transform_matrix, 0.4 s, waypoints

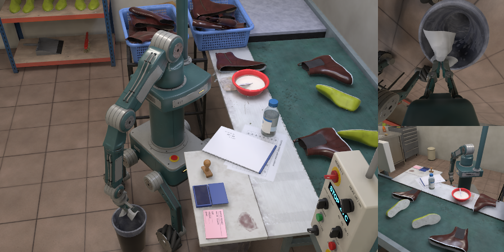R 108 -351 292, -7 27 -96, 21 -94 -28, 4. Base. Camera 1238 -939 1894, -57 50 -66, 66 75 0
matrix: 0.974 0.214 -0.068 0.108 0.224 -0.937 0.267 -0.351 -0.007 -0.275 -0.961 0.292; gripper: 0.004
base: 0.000 0.000 0.000

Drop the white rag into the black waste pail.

matrix: 0.974 0.214 -0.069 0.108 0.225 -0.937 0.269 -0.351 -0.007 -0.277 -0.961 0.293; gripper: 0.057
